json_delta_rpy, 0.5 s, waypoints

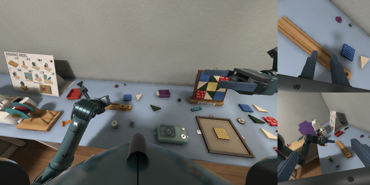R 363 -256 354, 24 97 -7, 93 -25 -27, 110. L 455 197 123, 73 7 -68, 29 -93 22, 28. Base. Head 0 45. Camera 111 0 534, 71 0 -70, -1 -100 0

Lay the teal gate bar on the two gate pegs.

{"right": {"position": {"x": 0.0, "y": -0.4, "z": -0.1}}, "left": {"position": {"x": -0.1, "y": -0.3, "z": 0.1}}, "base": {"forward": 2.8, "left": -76.5, "turn_left": -4.2}, "head": {"pan": 0.1, "tilt": 0.0}}
